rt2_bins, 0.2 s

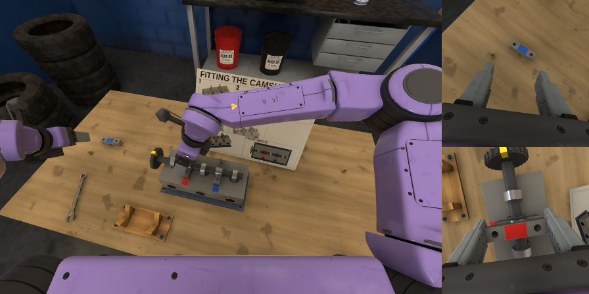R 388 108 162, 9 36 -93, 97 -23 0, 79. L 441 453 177, 60 16 -79, 26 -97 0, 60. Base. Head 0 56. Camera 121 0 610, 56 0 -83, 0 -100 0

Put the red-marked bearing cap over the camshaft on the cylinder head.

0 128 128 124 128 128 128 67 128 128 128 128 128 128 92 128 128 128 128 128
